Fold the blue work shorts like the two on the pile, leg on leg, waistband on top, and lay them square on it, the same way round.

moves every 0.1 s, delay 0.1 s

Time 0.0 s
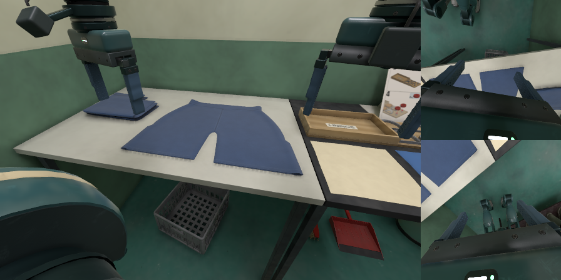C535 R552533310500600501583501444110e589492245 L455538336500600501417500556110e398494287 E534535

hold
E490510
E465535
E432568
E403596
E391608
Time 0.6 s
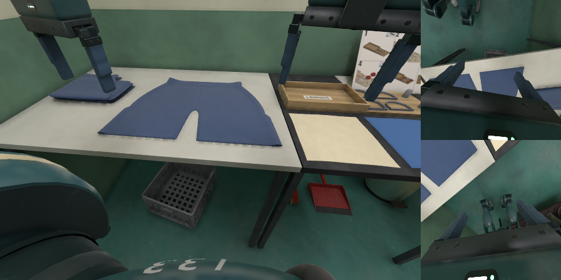C544 R539529319500600501591501458110e585488261 L438535329500600501409500542110e390491271 E525544

E399600
E427573
hold
hold
hold
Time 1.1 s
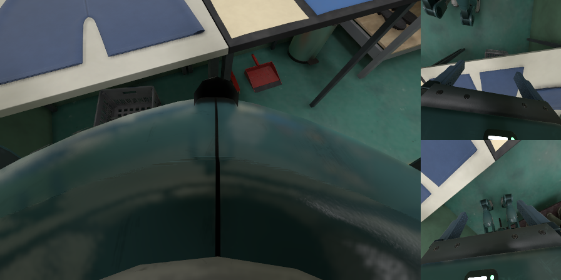C568 R499522333499600501600501499110e565481299 L403528301500600501400500501110e383484229 E501568

hold
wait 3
E508489
E528464
E555432
E578405
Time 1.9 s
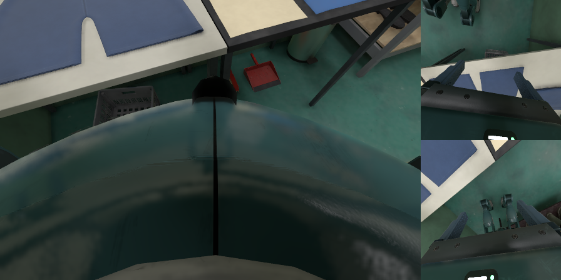C567 R501523333499600501600501497110e566482298 L404528302500600501400500503110e383485230 E502567

E586395
E576407
E551437
hold
hold
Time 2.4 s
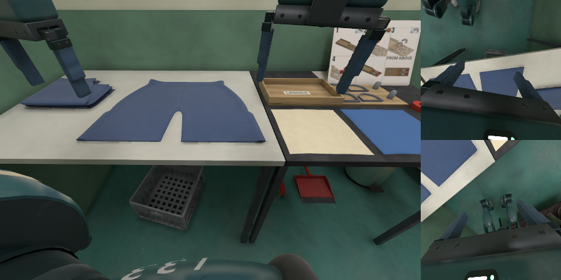C540 R537531319500600501592501460110e585490262 L436536327500600501408500540110e389493268 E524540

hold
hold
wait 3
L499500501
L497501503500501499500
L495503506501501497500
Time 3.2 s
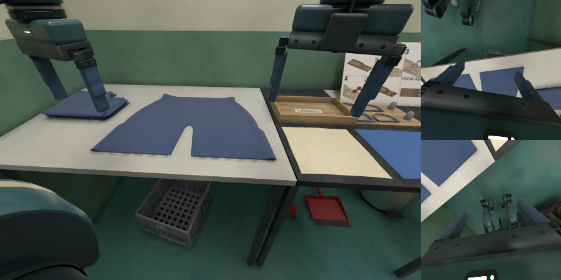C537 R540532317500600501590501457110e586491258 L440537329500600501410500543110e391494272 E526537

L492505509502502495500
L489506512502503494500
L486509515503504494500
L485513518503505493500
L485517521504507492500e485532509
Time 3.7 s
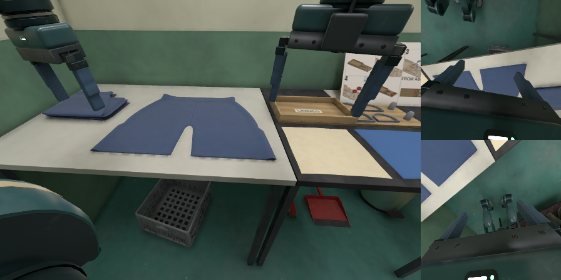C537 R540532317500600501590501457110e586491258 L435540334509600503412506547110e386501273 E526537

L487521524504509491500e485537513
L489526527504510491500e487541516
L494530529504511492500e491541519
L500534531505514493500e496543525
L507536533506517495500e501544530
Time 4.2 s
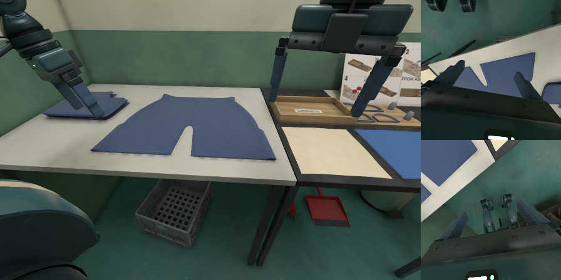C537 R540532317500600501590501457110e586491258 L429552347525597507423516561110e379520280 E526537

L516538535506519496500e507541535
L525538536506520498500e514538538
Re500499499 L534537536508523500500e520534541
L542534535509526502500e526529543
L551528536512529505500e533522545
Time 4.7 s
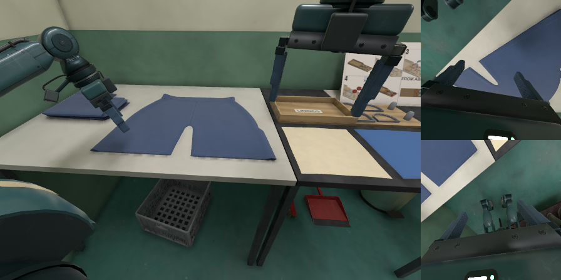C537 R540532317500600501590501457110e586491258 L438571364534594506449512585110e384541298 E526537

L557525534513531508500e539515545
L560519531515532511500e543506543
L562513529517534513500e546500539
L564509527520536515500e548496535
L564505524521538517500e549493530
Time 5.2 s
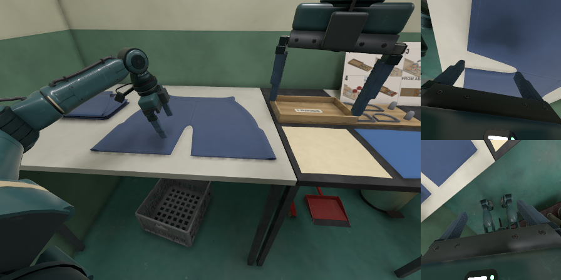C537 R540532317500600501590501457110e586491258 L467583381524596512504487599110e405548321 E526537

L562501521522538519500e548489525
L560496518522537520500e547487520
L558493515522536520500e546486517
L555489512522535520500e542483511
L551486509521532520500e540484508
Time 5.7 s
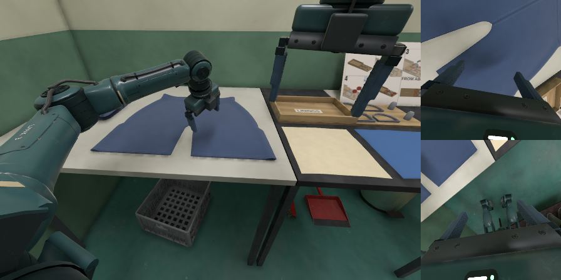C537 R540532317500600501590501457110e586491258 L500583391508592538571468563110e430542334 E526537

L546484507520529520500e537485505
L541484505518525518500e534486503
L536484503516521516500e527485500
L531485501514518514500
L525487500511514512500
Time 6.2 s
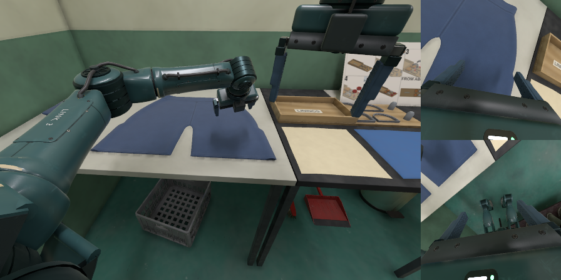C537 R540532317500600501590501457110e586491258 L523575395504576565598486510110e449534336 E526537

L518491500508510509500
L512494500506507505500
L506497500503504502500
L502499499501501501500
hold
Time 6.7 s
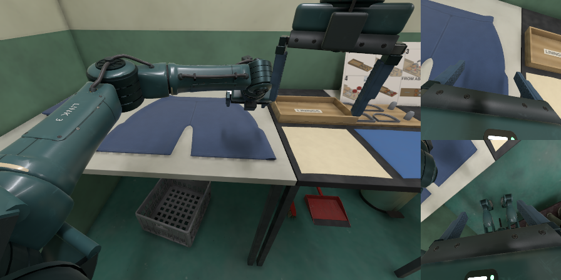C537 R540532317500600501590501457110e586491258 L532570394506567574600500492110e455531335 E526537

L500500500
hold
hold
B501502500
B501505500
B502509500
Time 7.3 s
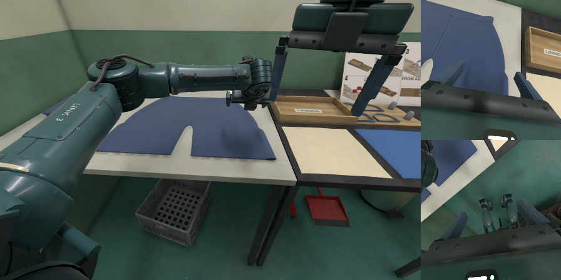C537 R540532317500600501590501457110e586491258 L532570394506567574600500492110e455531336 E526537

B502512500
B503515500
B504517500
B505520500
B505522500
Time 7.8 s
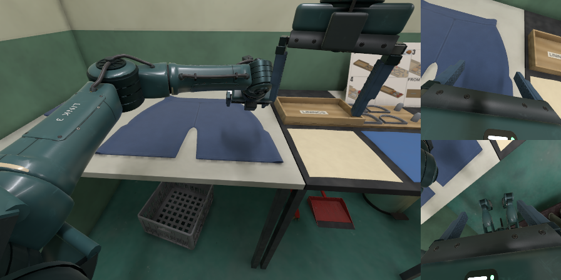C537 R540532317500600501590501457110e586491258 L532570394506567574600500492110e455531335 E526537

B506525500
B506527500
B507530500
B507532500
B508534500
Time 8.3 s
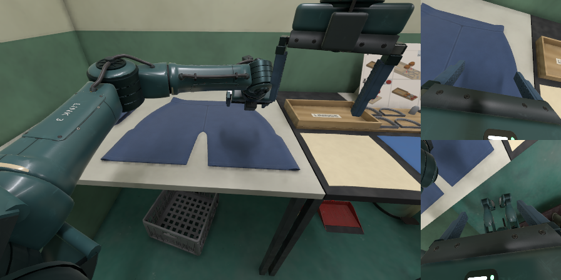C537 R540532317500600501590501457110e586491258 L532570394506567574600500492110e455531335 E526537

B508535500
B509537500
B509538499
B509539499
B509540500
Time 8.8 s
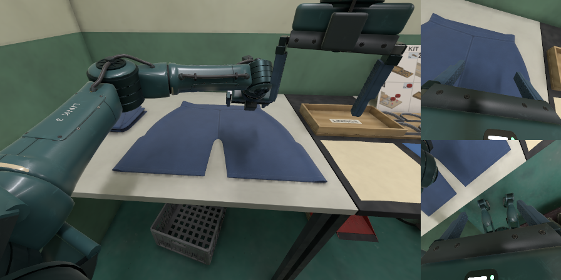C537 R540532317500600501590501457110e586491258 L532570394506567574600500492110e455531335 E526537

B509541500
B510542500
B510542500
B509541500
B509541500
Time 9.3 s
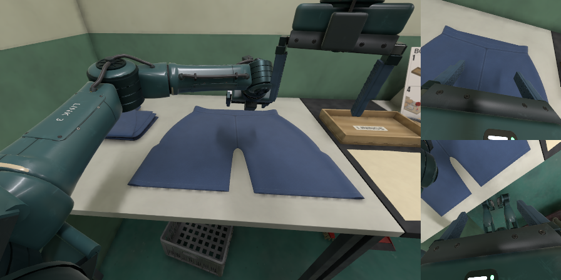C537 R540532317500600501590501457110e586491258 L532570394506567574600500492110e456531335 E526537

B509541500
B510540500
B509540500
B509539500
B508537500
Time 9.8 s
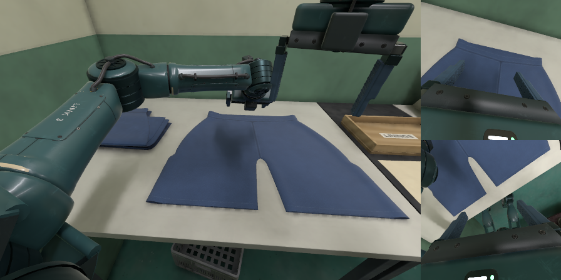C537 R540532317500600501590501457110e586491258 L532570394506567574600500492110e455531335 E526537

B508535500
B508534500
B508532500
B507530500
B506528499
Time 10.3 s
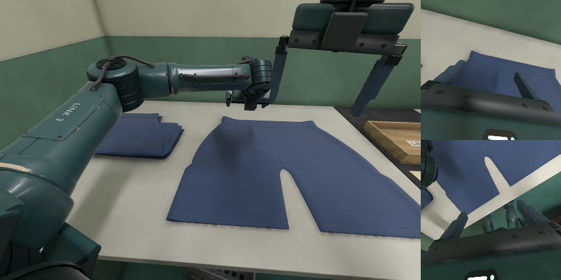C537 R540532317500600501590501457110e586491258 L532570394506567574600500492110e456531335 E526537

B506526499
B505523500
B505520500
B504517500
B503515500
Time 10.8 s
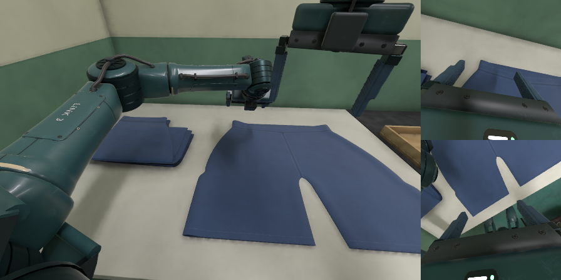C537 R540532317500600501590501457110e586491258 L532570394506567574600500492110e456531335 E526537

B503512500
B502509500
B502506500
hold
hold
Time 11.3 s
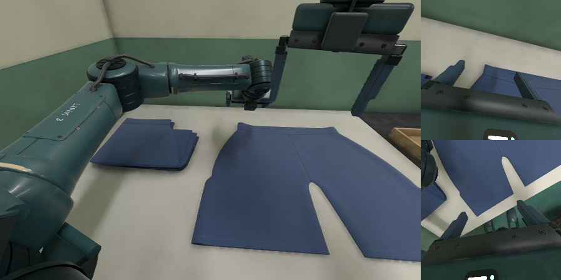C537 R540532317500600501590501457110e586491258 L532570394506567574600500492110e455531335 E526537

hold
hold
hold
R496506498500499500500 L500502501
R491513496500498500495 L501505502500500500495
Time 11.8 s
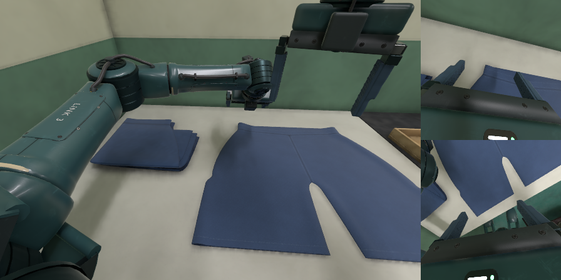C537 R540532317500600501590501457110e586491258 L532570394506567574600500492110e455531335 E526537

R487518495500497500500 L501507503
R486520495500496500496 L501507503500500500493
R485522493500496500500 L500507503
R483523492500496500496 L501509503500500500496
R481525492500496500500 L501510504
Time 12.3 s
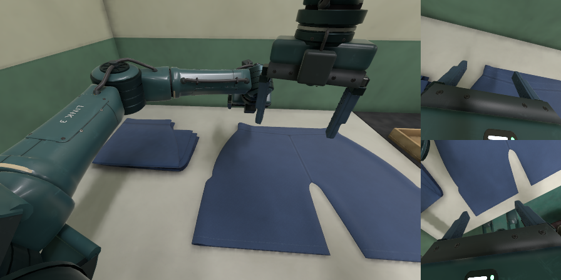C537 R533542314500600501593501462097e586493260 L532574396506567574600500492097e456532336 E526537

R480528492500495500496e494504507 L501510504500500500496
R480529492500495500500e493504507 L501509504
R480529491499495500495e493505509 L501510504500500500495
R479530491499495500500e492507511 L501511505
R479530491500494500495e491508511 L501511505500500500496
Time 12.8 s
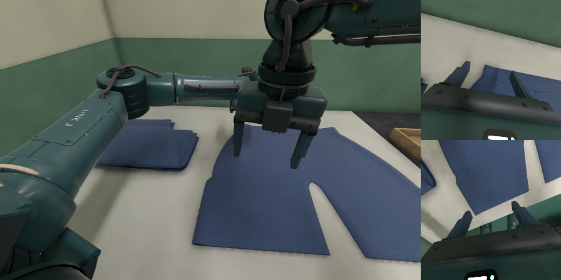C537 R523557309500600500596500470088e583495264 L533579398506567574600500492087e458535336 E526537

R478530491500494500500e489509511 L501511504
R478530491500495501496e488509512 L501511504500500500495
R479530491500495501500e487509512 L501511504
R479530491500495500496 L501511505500500500496
R480529491500495500500 L501510504
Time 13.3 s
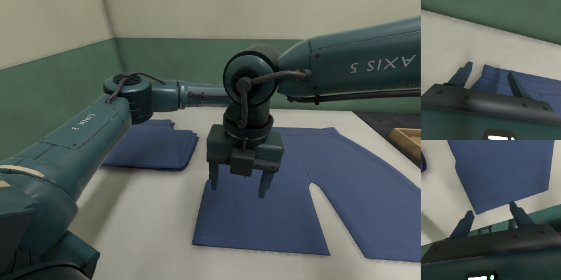C537 R511573305500600500598500480075e577499270 L534585400506567574600500492075e459538336 E526537

R480527491500495500496 L501509504501499500496
R481526492500495500500 L501509504
R482525493500496500497 L501509504
R484523493500496500500 L501508503
R485521494500496501500 L501507503500500500495
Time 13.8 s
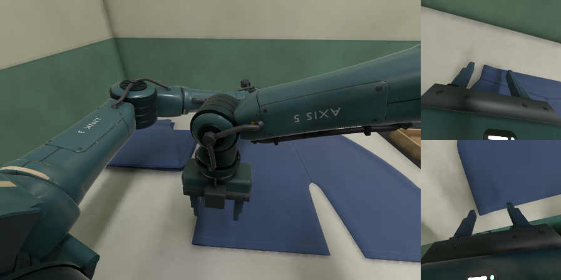C537 R501587301500600500599500488068e569505276 L534590402505567574600500493071e461541336 E526537

R487518494500497501500e487506505 L501507502
R490515496500498500500 L500506502
R494509497 L500503502
R497503499500499500497 L500501501
hold
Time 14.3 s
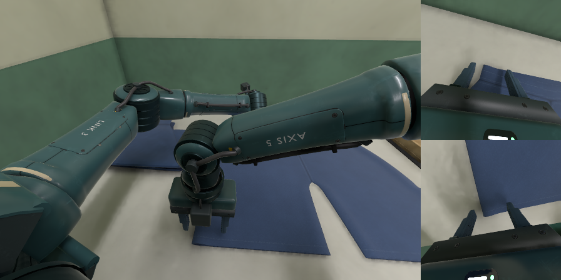C537 R496594298500600500600500492068e562508279 L534592404505567574600500493066e462543335 E526537

hold
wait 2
R500502500 L500502500
R500504500 L500504500
R499507500 L500506500
R499508500 L500507500
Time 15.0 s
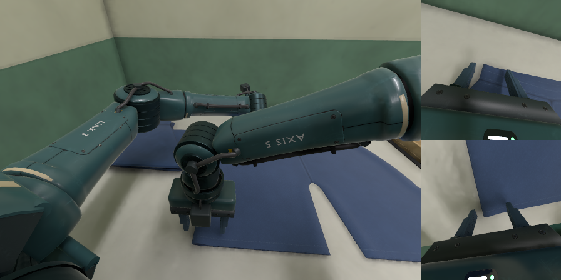C537 R496595298500600500600500493065e562509279 L534593403505567574600500493066e462543335 E526537

R499508500 L499507500
R499508500 L499507500
R499507500 L499507500
R499506500 L500506500
hold
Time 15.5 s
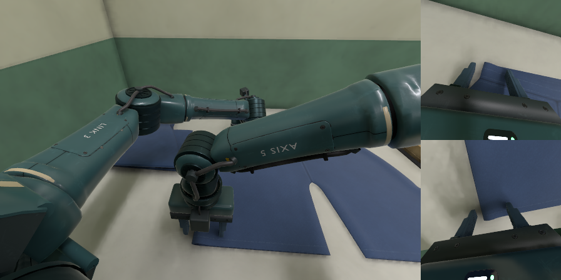C537 R496599298500600500600500493065e561511280 L534597403505567574600500493066e462545335 E526537

hold
L500500500
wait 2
R500502500 L500501500
L500502500
R500502500 L500502500
hold
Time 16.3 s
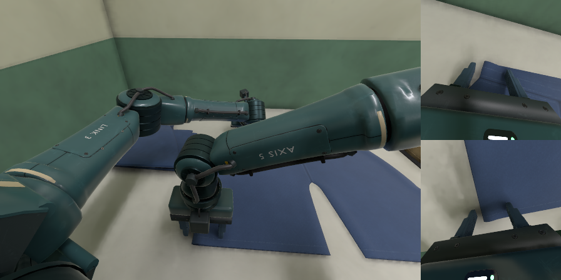C537 R496600298500600500600500493065e560512280 L534598403505567574600500493066e463546335 E526537

hold
hold
R500502500 L500501500
R500503500 L500502500
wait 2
L500501501
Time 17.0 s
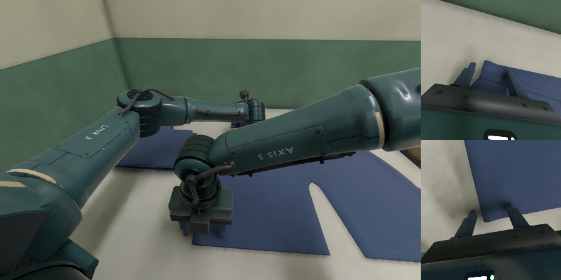C537 R496600299500600500600500493065e560512280 L534599403505567574600500493066e463546335 E526537

hold
hold
L500501500
L500502500
hold
L500502500
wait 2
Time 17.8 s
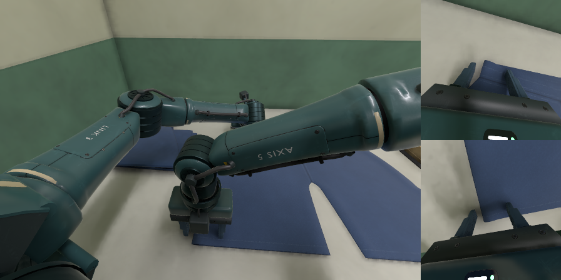C537 R496600299501600500600499493065e560512280 L534599404505567574600500493065e463546335 E526537

L500502500
L500503500
hold
hold
R500502500500500501495 L500503500499500500494
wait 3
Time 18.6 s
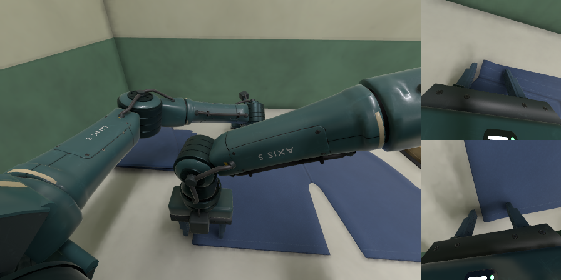C537 R495600299500600500600500493065e560512280 L534599403506567574600499493060e463547335 E526537

hold
hold
R500502500500500501494 L499503501500500501494
hold
R499502500500500501497
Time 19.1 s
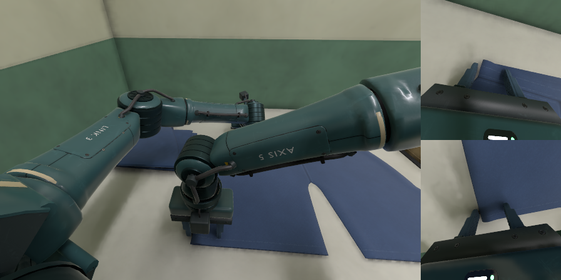C537 R496600299500600500600500493055e560512280 L535599404506566574600499493054e463547335 E526537

hold
R499502500500500500496 L498503500499500501494
hold
L498503501
hold
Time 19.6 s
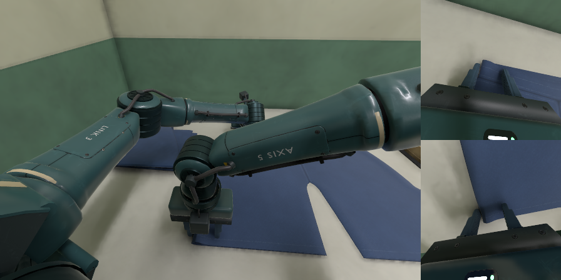C537 R496600299501600500600499493048e560512280 L534599403506567574600499492048e463547335 E526537

R499502500499500501494 L499503501500500501494
hold
R499502500500500501497 L499503501500500501497
hold
R500502500500500501496 L498503501499499500496
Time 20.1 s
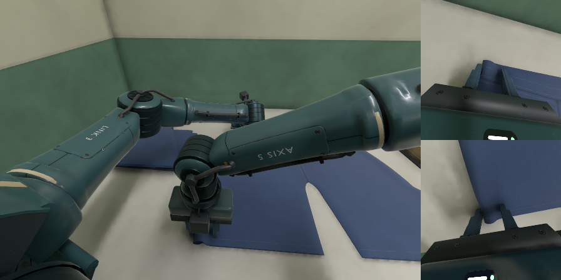C537 R496600299501600500600499493040e560512280 L535599404506566575600500492039e463547335 E526537

hold
hold
L499503501500500501500
R499503500500500500494 L499503501500500501494
hold
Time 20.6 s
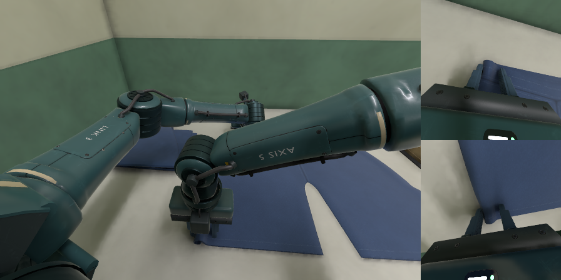C537 R496600299500600500600500493032e560512280 L535599404506567574600499493032e463547335 E526537

hold
R499502500499500501500
R499502500499500501494 L498503501499500501494
hold
hold
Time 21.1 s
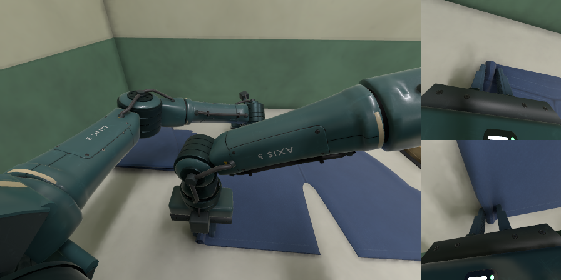C537 R496600299501600500600499493025e560512280 L534599403506567574600500492024e463547335 E526537

hold
R500503500500500501494 L499503501500499500494
hold
L499503501500500501497
hold
R499503500500500500490 L499503501500500501495
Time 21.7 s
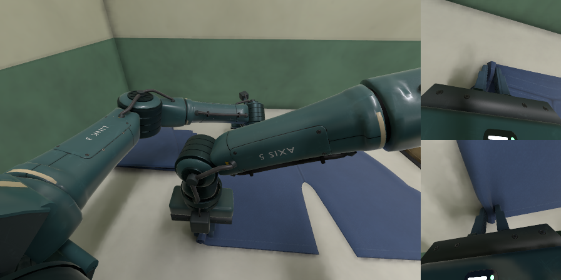C537 R496600299500600500600500493020e561512280 L534599404506567574600499493016e463547335 E526537

hold
R500503500 L498503501499500500497
hold
R500503500499500500493
R500503500499500500493 L499503501
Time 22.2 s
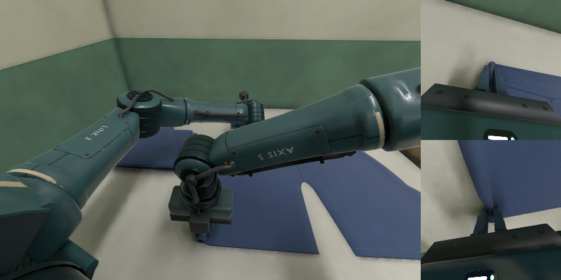C537 R495600299500600500600500493013e560512280 L534599403506567574600499492008e462547335 E526537

R500503500500500500494
R500503500500500500494
R500503500500500500495
hold
hold
hold
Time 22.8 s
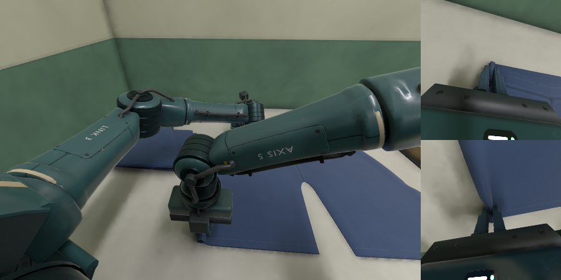C537 R495600299500600500600500493011e560512280 L534599403506567574600499492008e462547335 E526537

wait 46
R501497501 L499500501
R501490501 L500497501
R501485501 L501495501
R501481501 L501493500500499500495
R503479501 L501492500
R504476501 L502492500
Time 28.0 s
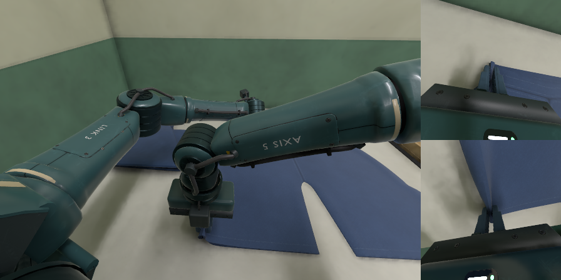C537 R496594299500600500600500493010e562509279 L535598403506567574600500493008e463546335 E526537

R505474501e508486492 L502491501
R506473501e509487492 L502491501
R509473501e511488491 L502491500
R510472501e512488491 L503491499
R512471501e513488490 L503491500
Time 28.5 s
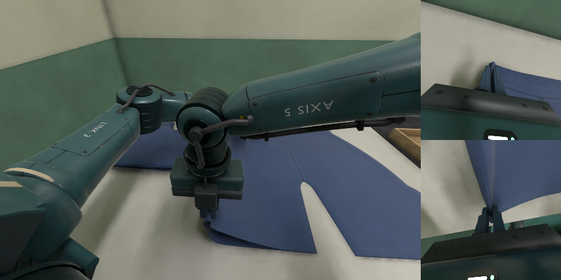C537 R499581299500600500600500493010e567503275 L536593403505567574600500493005e463544335 E526537

R513471501e514489490 L503490500
R516472501e516490489 L504491500
R517471501e516490488 L504490500
R518472501e516491487 L504490500
R519473500e516492487 L503490500
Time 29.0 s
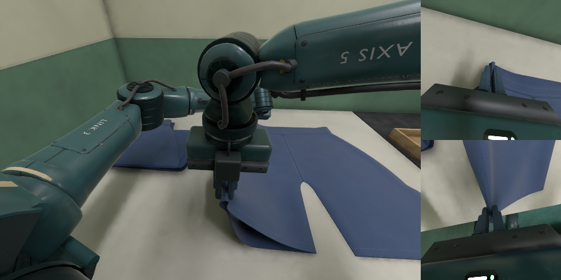C537 R506566300500600500600500493010e574498270 L537588403505567574600500493005e465541335 E526537

R521474500e517493488 L504490500
R521475500e517494488 L504490500
R522477501e516494487 L505491500
R522479500 L504492500
R522481500 L504492500
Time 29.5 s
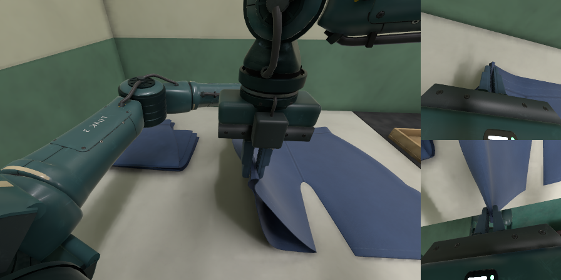C537 R517552300500600500600500493010e583494263 L539583403505567574600500493005e467539335 E526537

R522483500 L504493499
R522484500 L504493499
R520486500 L504493500
R519488500 L504494500
R517490500 L504495500
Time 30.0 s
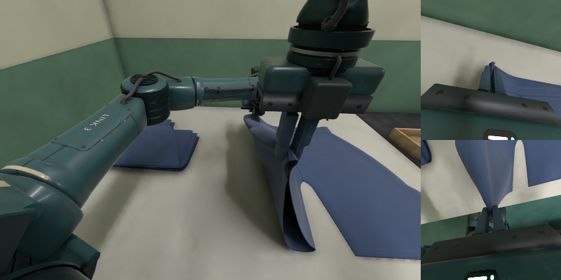C537 R528543300500600500600500493010e590493257 L542579403505567574600500493005e469537334 E526537

R515492500 L503496500
R512494499 L503496500
R508496500e504498495
R503499500e501498497
Re500499499
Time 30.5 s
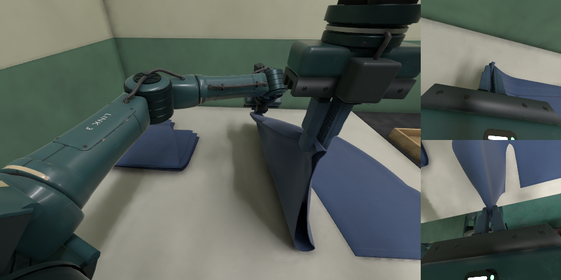C537 R535540300500600500600500493010e594493254 L543577403505567574600500493005e470537334 E526537

hold
hold
hold
hold
hold
